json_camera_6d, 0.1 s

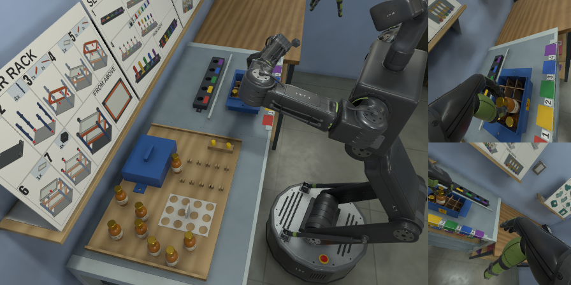R 462 -544 1293, 0 66 75, -88 -36 32, 96, tips 15 -12 123, 21 106 124, 4 106 125, -13 107 122, -28 104 102. L 186 -283 1313, -2 67 74, 51 64 -57, 18, tips 15 -30 124, 23 -62 125, 7 -64 125, -10 -43 56, -22 -41 51. Base. Camera 1778, 0 -66 -75
{"right": {"position": [0.462, -0.544, 1.293], "rotation": [-0.481, 0.657, -0.580, -0.877, -0.360, 0.318], "gripper": 0.096, "thumb": [0.015, -0.012, 0.123], "index": [0.021, 0.106, 0.124], "middle": [0.004, 0.106, 0.125], "ring": [-0.013, 0.107, 0.122], "little": [-0.028, 0.104, 0.102]}, "left": {"position": [0.186, -0.283, 1.313], "rotation": [0.859, -0.366, 0.359, 0.512, 0.641, -0.572], "gripper": 0.018, "thumb": [0.015, -0.030, 0.124], "index": [0.023, -0.062, 0.125], "middle": [0.007, -0.064, 0.125], "ring": [-0.010, -0.043, 0.056], "little": [-0.022, -0.041, 0.051]}, "base": [0.000, 0.000, 0.000]}

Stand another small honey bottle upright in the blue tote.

{"right": {"position": [0.462, -0.544, 1.293], "rotation": [-0.481, 0.657, -0.581, -0.877, -0.360, 0.319], "gripper": 0.096, "thumb": [0.015, -0.012, 0.123], "index": [0.021, 0.106, 0.124], "middle": [0.004, 0.106, 0.125], "ring": [-0.013, 0.107, 0.122], "little": [-0.028, 0.104, 0.102]}, "left": {"position": [0.185, -0.272, 1.324], "rotation": [0.859, -0.366, 0.359, 0.512, 0.641, -0.571], "gripper": 0.002, "thumb": [0.015, -0.040, 0.121], "index": [0.022, -0.059, 0.124], "middle": [0.006, -0.057, 0.122], "ring": [-0.010, -0.043, 0.056], "little": [-0.021, -0.041, 0.051]}, "base": [0.000, 0.000, 0.000]}
